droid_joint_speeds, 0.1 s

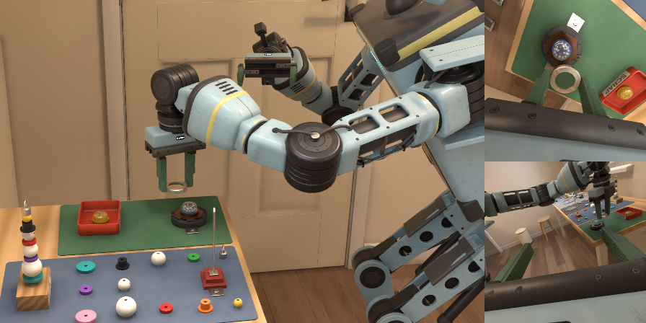R joints 48 28 -7 130 -80 66 -33, 416 -90 184, 12 99 -7, 99 -12 -6, 110. L joints 107 30 -63 77 -108 105 156, 616 223 72, 0 1 -100, 90 43 0, 46. Torso joints 324. Camera 562 1608 758, -5 -91 -42, -100 4 3

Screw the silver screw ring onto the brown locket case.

[0.00, 0.00, 0.00, 0.00, 0.00, 0.00, 0.00, 0.00, -0.19, 0.34, 0.06, 0.46, 0.06, -0.02, 0.10, 0.67, 0.000]
